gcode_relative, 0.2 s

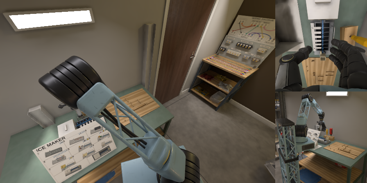R 620 508 213, 0 0 -100, 96 27 0, 59, tips 0 -42 176, 30 40 178, 0 40 178, -30 40 178. Base. Camera 20 184 927, 71 -17 -69, -24 -97 0

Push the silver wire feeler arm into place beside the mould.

M2
